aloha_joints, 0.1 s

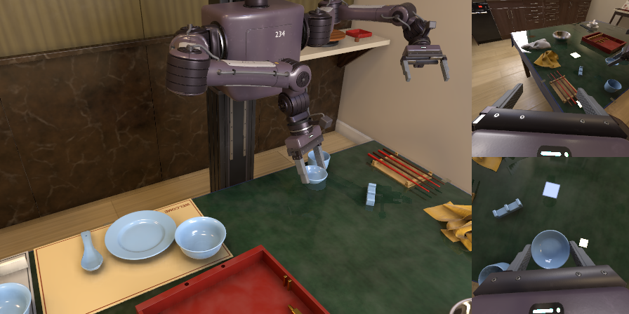R joints 97 29 -102 122 -72 -22 -19, 433 -30 89, 38 13 -91, 34 -94 0, 76. L joints 91 134 -85 117 -45 42 -120, 350 481 250, 74 -46 -50, -54 -84 -3, 110. Torso joints 630. Base. Camera 1118 -653 695, -75 41 -53, 48 88 0
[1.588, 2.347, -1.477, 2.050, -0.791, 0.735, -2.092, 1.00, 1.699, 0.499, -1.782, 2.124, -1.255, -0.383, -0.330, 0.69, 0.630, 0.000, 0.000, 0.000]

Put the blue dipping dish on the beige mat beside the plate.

[1.589, 2.348, -1.481, 2.052, -0.789, 0.733, -2.094, 1.00, 1.719, 0.587, -1.805, 2.165, -1.251, -0.387, -0.311, 0.60, 0.631, 0.000, 0.000, 0.000]
